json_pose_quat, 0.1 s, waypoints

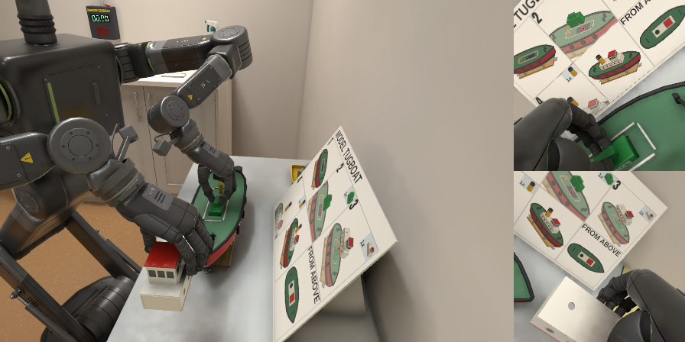R 487 -223 175, 0 0 -100, 95 32 0, 51, tips 15 12 124, 21 78 125, 4 78 125, -12 78 121, -27 77 109. L 427 24 114, -1 2 -100, -96 -27 1, 7, tips 15 -35 125, 23 -57 125, 6 -57 126, -10 -43 56, -22 -42 51. Base. Camera 734 -539 552, -30 82 -49, 93 37 3
{"right": {"position": [0.487, -0.223, 0.175], "rotation": [0.000, -0.582, -0.813, 0.000], "gripper": 0.051, "thumb": [0.015, 0.012, 0.124], "index": [0.021, 0.078, 0.125], "middle": [0.004, 0.078, 0.125], "ring": [-0.012, 0.078, 0.121], "little": [-0.027, 0.077, 0.109]}, "left": {"position": [0.427, 0.024, 0.114], "rotation": [0.003, -0.798, 0.602, 0.011], "gripper": 0.007, "thumb": [0.015, -0.035, 0.125], "index": [0.023, -0.057, 0.125], "middle": [0.006, -0.057, 0.126], "ring": [-0.010, -0.043, 0.056], "little": [-0.022, -0.042, 0.051]}, "base": [0.000, 0.000, 0.000]}

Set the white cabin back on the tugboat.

{"right": {"rotation": [0.000, -0.589, -0.808, 0.000], "gripper": 0.036, "thumb": [0.014, 0.032, 0.121], "index": [0.021, 0.067, 0.123], "middle": [0.004, 0.072, 0.124], "ring": [-0.012, 0.076, 0.121], "little": [-0.027, 0.077, 0.110]}, "left": {"position": [0.427, 0.024, 0.113], "gripper": 0.000, "thumb": [0.016, -0.049, 0.120], "index": [0.023, -0.051, 0.123], "middle": [0.006, -0.049, 0.123], "little": [-0.021, -0.041, 0.051]}}
